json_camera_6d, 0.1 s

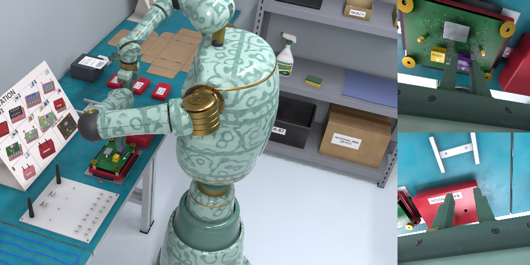R -288 -163 1958, -10 78 62, 31 -57 77, 32. L -290 50 1787, -9 79 61, 29 -56 77, 21. Base. Camera 1226, 10 -79 -61
{"right": {"position": [-0.288, -0.163, 1.958], "rotation": [-0.947, -0.264, 0.182, 0.305, -0.567, 0.765], "gripper": 0.032}, "left": {"position": [-0.290, 0.050, 1.787], "rotation": [-0.951, -0.251, 0.178, 0.294, -0.563, 0.772], "gripper": 0.021}, "base": [0.000, 0.000, 0.000]}

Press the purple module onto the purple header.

{"right": {"position": [-0.288, -0.163, 1.958], "rotation": [-0.947, -0.264, 0.182, 0.305, -0.567, 0.765], "gripper": 0.032}, "left": {"position": [-0.291, 0.056, 1.790], "rotation": [-0.951, -0.253, 0.177, 0.294, -0.563, 0.772], "gripper": 0.011}, "base": [0.000, 0.000, 0.000]}
